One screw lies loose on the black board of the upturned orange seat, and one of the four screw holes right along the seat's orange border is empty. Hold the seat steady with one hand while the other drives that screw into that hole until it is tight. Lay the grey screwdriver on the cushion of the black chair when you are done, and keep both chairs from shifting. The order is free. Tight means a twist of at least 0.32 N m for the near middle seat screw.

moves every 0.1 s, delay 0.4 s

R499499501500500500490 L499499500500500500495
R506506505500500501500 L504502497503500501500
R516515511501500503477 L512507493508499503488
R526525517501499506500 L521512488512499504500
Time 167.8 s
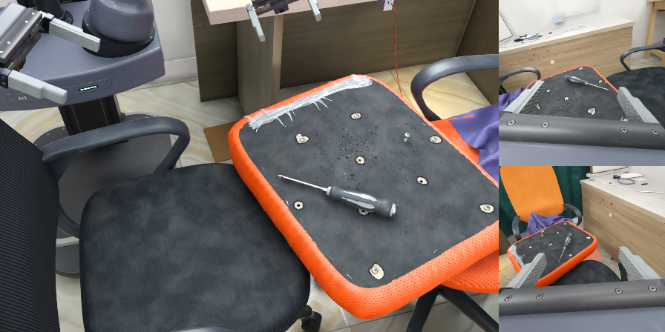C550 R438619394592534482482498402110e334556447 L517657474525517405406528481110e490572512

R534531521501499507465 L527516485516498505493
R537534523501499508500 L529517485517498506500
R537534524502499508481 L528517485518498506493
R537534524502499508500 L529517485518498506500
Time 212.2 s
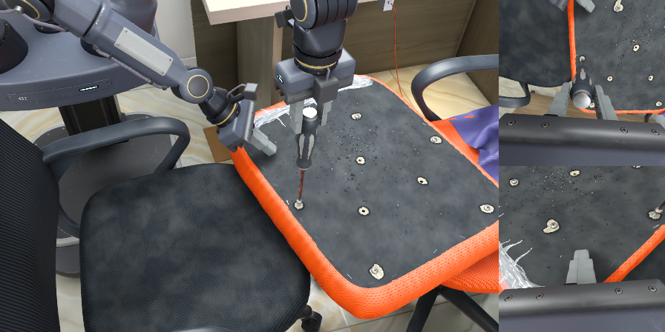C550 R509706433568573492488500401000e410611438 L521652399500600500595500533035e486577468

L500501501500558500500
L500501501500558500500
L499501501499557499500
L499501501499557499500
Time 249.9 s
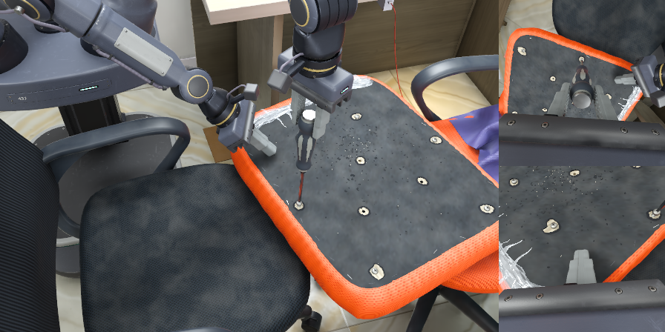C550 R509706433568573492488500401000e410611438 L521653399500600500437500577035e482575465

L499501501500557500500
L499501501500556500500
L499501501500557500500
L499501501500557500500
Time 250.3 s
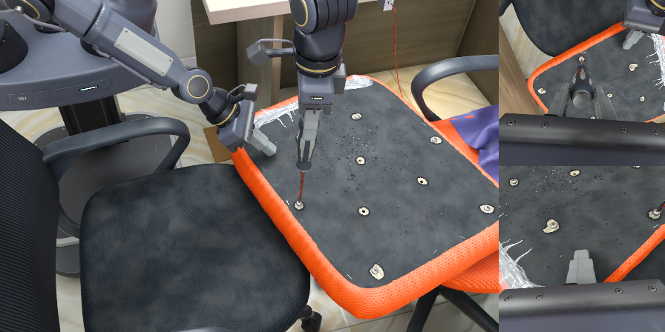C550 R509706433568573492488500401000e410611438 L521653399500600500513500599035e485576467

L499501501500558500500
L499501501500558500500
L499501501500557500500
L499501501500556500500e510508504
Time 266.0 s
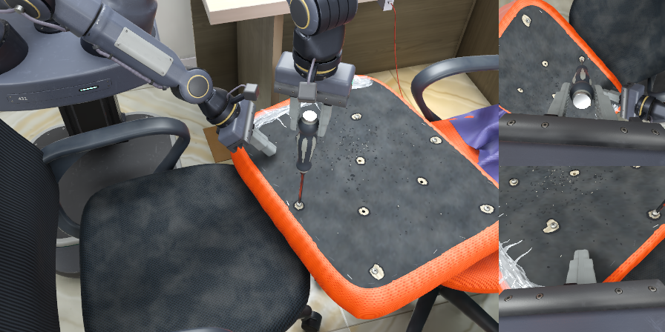C550 R509706433568573492488500401000e410611439 L521654399500600500408500538035e481575464

L499501501500557500500
L499501501500558500500
L499501501500558500500
L499501501500558500500
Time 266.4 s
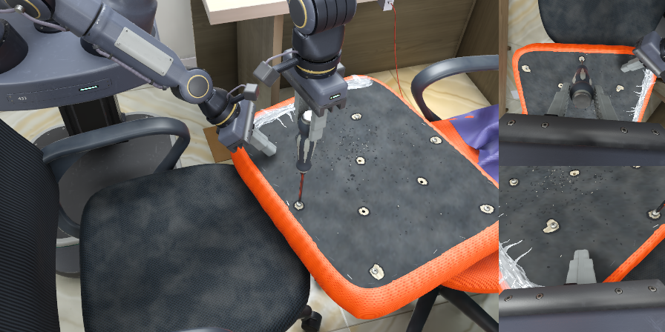C550 R509706433568573492488500401000e410611439 L521654399500600500462500593035e484576466

L499501501500558500500
L499501501500559500500e511508504
L499501501500557500500
L499501501500557500500
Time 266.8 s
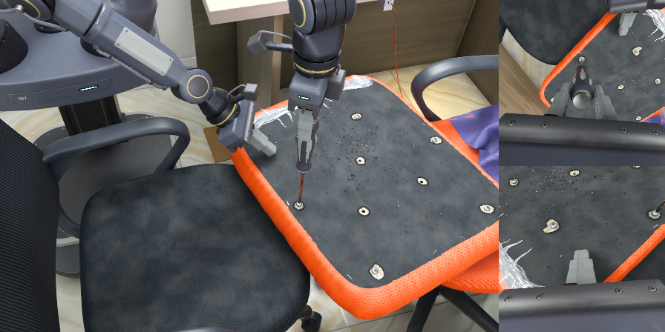C550 R509706433568573492488500401000e410611439 L521654399500600500541500591035e487577468

L499501501500557500500
L499501500500557500500
L499501501500557500500
L499501501500556500500
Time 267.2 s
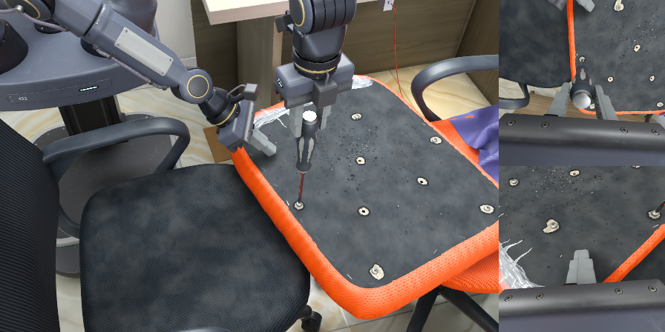C550 R509706433568573492488500401000e410611439 L521654400500600500595500531035e490579470

L499501501500558500500e510509504
L499501501500558500500
L499501501500557500500
L499500501500558500500
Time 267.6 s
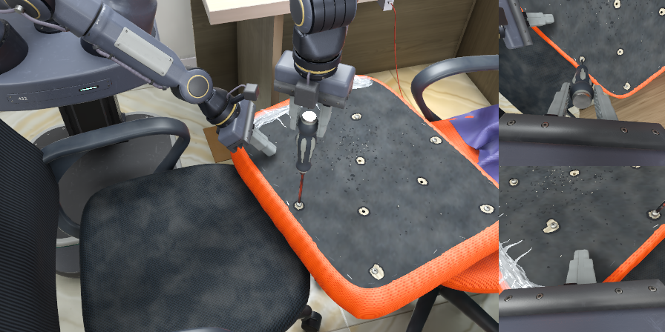C550 R509706433568573492488500401000e410611439 L521654399500600500589500454035e493581471

L499500501500557500500
L499500501500551500500
L499495501500527500500
L499490501500495500500
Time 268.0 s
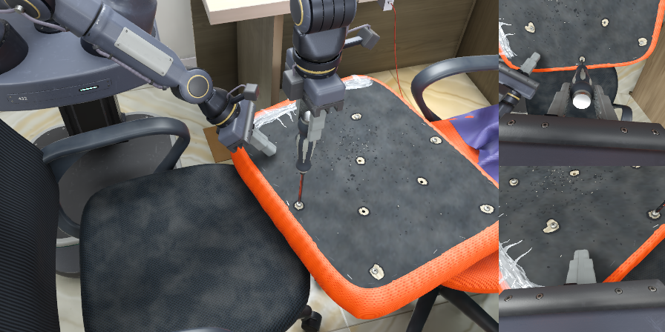C550 R509706433568573492488500401000e410611439 L521654399500600500526500404035e496584473

L499490500499468500500e498497499
L499494500500451500500
L499498501500443500500
L499498500500443499500
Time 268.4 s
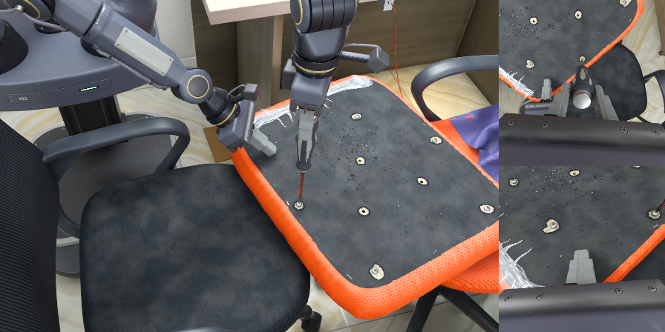C550 R509706433568573492488500401000e410611439 L521653400500600500474500404035e498586474

L499498501500442499500
L499498501500443500500
L499498501500442500500
L499499500500443500500e496498496
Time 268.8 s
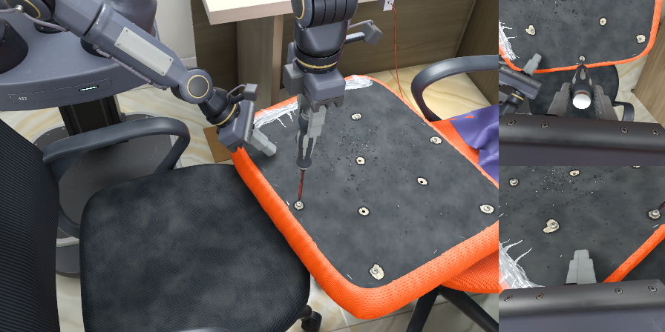C550 R509706433568573492488500401000e410611439 L521652400500600500542500409035e496583473

L499499500500443500500
L499499501500443500500
L499498501500443500500
L499498501500443500500
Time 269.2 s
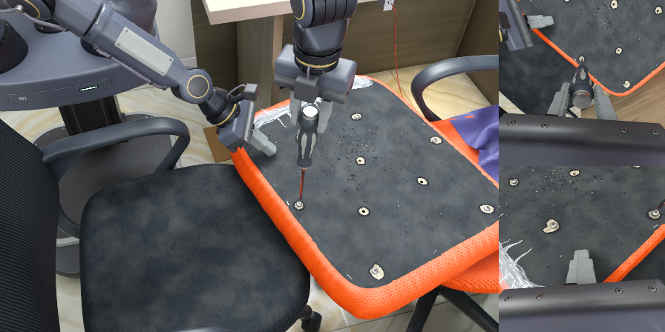C550 R509706433568573492488500401000e410611439 L521652399500600500595500470035e492580472

L499498500499442500500
L499498500499441500500
L499499501500441500500e495498496
L499499501500442500500
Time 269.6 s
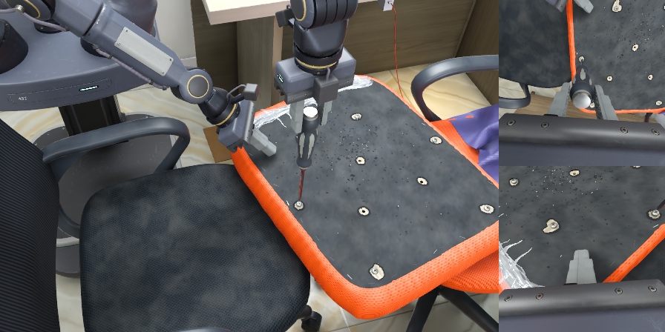C550 R509706433568573492488500401000e410611439 L521652400500600500591500540035e490579470

L498499501500443500500
L499498501500443500500
L499498501500442500500
L499498500500442500500
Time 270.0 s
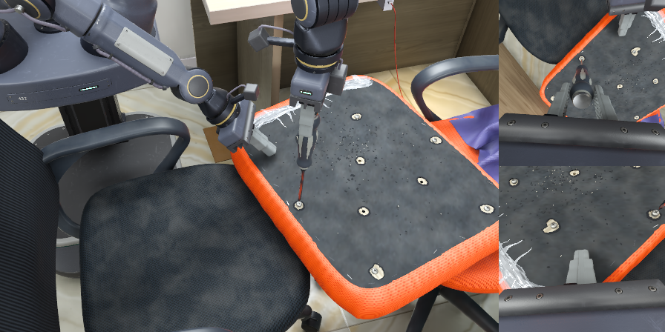C550 R509706433568573492488500401000e410611439 L521652399500600500521500598035e487577469

L499499501500441500500
L499499501500445500500e496499496
L499499501500465500500
L499498500500486500500
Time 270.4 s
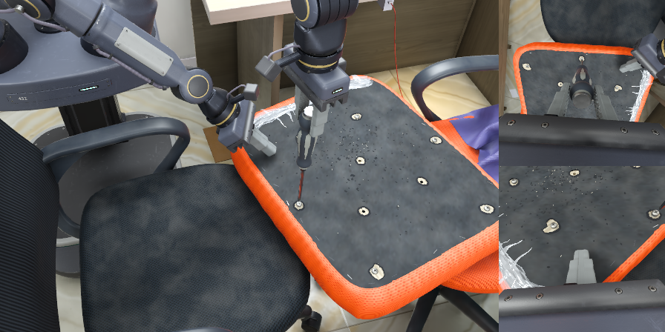C550 R509706433568573492488500401000e410611439 L521652400500600500443500582035e484575467

hold
hold
L499504501500492499500
L499509501500489499500
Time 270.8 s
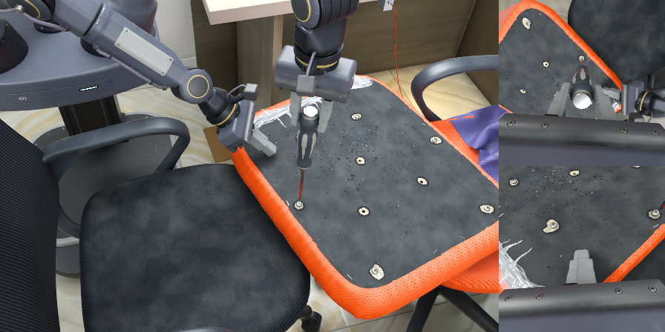C550 R509706433568573492488500401000e410611439 L521652400500600500406500533035e482574465

L499508501500511500500
L499502501500538500500
L499501501500553500500
L499501501500557500500
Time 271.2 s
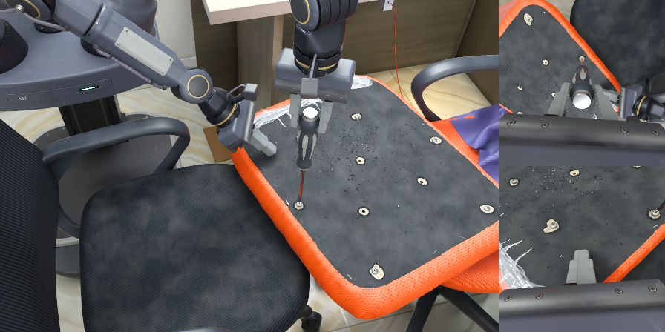C550 R509706433568573492488500401000e410611439 L521653399500600500403500525035e481575465

L499501501500558500500
L499501501500558500500
L499501501500558500500
L499501501500557500500e511507505
